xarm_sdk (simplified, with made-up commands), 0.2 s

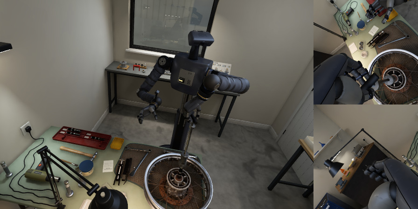R 597 -30 480, 71 70 -9, 70 -71 -2, 78, tips 15 0 124, 21 93 126, 4 93 125, -12 94 122, -28 95 107. L 612 244 628, -14 32 -94, -37 86 34, 15, tips 16 -33 125, 21 -64 125, 4 -61 126, -13 -60 122, -28 -62 109. Base. Camera 1362 394 1157, -75 -38 -54, -50 86 11
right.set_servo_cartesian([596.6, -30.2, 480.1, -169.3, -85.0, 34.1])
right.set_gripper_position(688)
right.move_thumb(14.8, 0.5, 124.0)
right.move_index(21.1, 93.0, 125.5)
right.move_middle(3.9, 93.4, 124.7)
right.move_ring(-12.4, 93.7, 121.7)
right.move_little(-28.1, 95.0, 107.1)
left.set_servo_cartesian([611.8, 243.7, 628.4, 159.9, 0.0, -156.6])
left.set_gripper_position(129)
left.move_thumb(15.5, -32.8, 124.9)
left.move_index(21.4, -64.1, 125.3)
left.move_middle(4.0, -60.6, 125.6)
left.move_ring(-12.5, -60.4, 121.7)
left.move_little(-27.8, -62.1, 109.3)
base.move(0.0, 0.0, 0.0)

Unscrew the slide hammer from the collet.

right.set_servo_cartesian([596.5, -30.3, 480.2, -169.2, -85.0, 34.0])
right.set_gripper_position(691)
right.move_thumb(15.0, -0.2, 124.3)
right.move_index(21.2, 92.9, 125.1)
right.move_middle(4.0, 93.5, 124.3)
right.move_ring(-12.6, 94.0, 121.2)
right.move_little(-28.1, 94.9, 107.1)
left.set_servo_cartesian([611.7, 243.6, 628.6, 159.9, 0.0, -156.6])
left.set_gripper_position(0)
left.move_thumb(15.5, -42.2, 121.4)
left.move_index(20.9, -60.6, 123.8)
left.move_middle(4.0, -57.1, 124.1)
left.move_ring(-12.5, -56.9, 121.6)
left.move_little(-27.8, -58.6, 109.2)
